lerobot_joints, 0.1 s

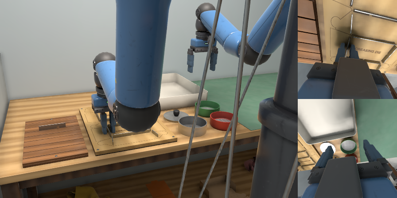R joints 0 32 81 0 -113 1, 613 -211 152, 0 0 -100, 0 -100 0, 94. L joints 1 2 99 0 -101 1, 449 219 14, 0 0 -100, 3 -100 0, 18. Torso joints 704. Base. Camera -406 377 446, 88 -31 -35, -33 -94 1
{"right_j1.pos": -0.4, "right_j2.pos": 32.3, "right_j3.pos": 80.5, "right_j4.pos": 0.0, "right_j5.pos": -112.8, "right_j6.pos": 0.5, "right_grip.pos": 100, "left_j1.pos": 0.6, "left_j2.pos": 2.0, "left_j3.pos": 99.2, "left_j4.pos": 0.1, "left_j5.pos": -101.2, "left_j6.pos": 1.2, "left_grip.pos": 19, "t1.pos": 704.1, "forward.pos": 0.0, "left.pos": 0.0, "turn_left.pos": 0.0}

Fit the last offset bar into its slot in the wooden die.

{"right_j1.pos": -0.4, "right_j2.pos": 32.4, "right_j3.pos": 80.4, "right_j4.pos": 0.1, "right_j5.pos": -112.8, "right_j6.pos": 0.5, "right_grip.pos": 100, "left_j1.pos": 0.5, "left_j2.pos": 2.0, "left_j3.pos": 100.0, "left_j4.pos": 0.1, "left_j5.pos": -101.9, "left_j6.pos": 1.3, "left_grip.pos": 19, "t1.pos": 704.2, "forward.pos": -0.1, "left.pos": -0.1, "turn_left.pos": 0.0}
